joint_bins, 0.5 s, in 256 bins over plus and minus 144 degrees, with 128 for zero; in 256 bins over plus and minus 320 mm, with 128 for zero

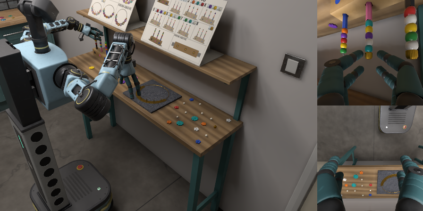R joints 64 110 -27 135 125 -109 -54, 252 -349 1071, 0 0 -100, 0 100 0, 112, tips 19 -66 131, 19 66 131, -19 66 131, -19 -66 131. L joints 78 74 -82 63 -40 45 26, 636 486 971, 77 -41 -49, 47 88 0, 25, tips 18 21 131, 19 -21 131, -19 -21 131, -19 21 131. Torso joints 632. Base. Camera -330 -1190 1706, 55 60 -58, 74 -68 1

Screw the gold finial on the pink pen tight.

128 128 128 128 128 128 128 255 128 128 128 128 128 128 128 128 128 128 128 128 134 131 121 145 60 122 207 57 128 128 128 128 128 128 128 128 128 128 128 128 128 128 128 128
